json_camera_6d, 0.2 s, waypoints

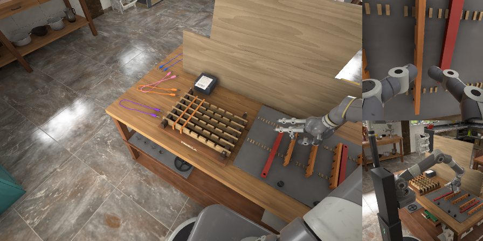R 596 95 902, -16 49 85, -82 -54 16, 15, tips 0 -20 175, 30 122 159, 0 18 178, -30 125 157. Base. Camera 872, 0 -59 -81
{"arm": {"position": [0.596, 0.095, 0.902], "rotation": [-0.543, 0.678, -0.495, -0.824, -0.544, 0.158], "gripper": 0.015, "thumb": [0.000, -0.020, 0.175], "index": [0.030, 0.122, 0.159], "middle": [0.000, 0.018, 0.178], "ring": [-0.030, 0.125, 0.157]}, "base": [0.000, 0.000, 0.000]}

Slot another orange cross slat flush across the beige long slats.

{"arm": {"position": [0.595, 0.105, 0.916], "rotation": [-0.543, 0.679, -0.495, -0.824, -0.543, 0.159], "gripper": 0.015, "thumb": [0.000, -0.020, 0.175], "index": [0.030, 0.125, 0.156], "middle": [0.000, 0.017, 0.178], "ring": [-0.030, 0.124, 0.157]}, "base": [0.001, 0.000, 0.001]}
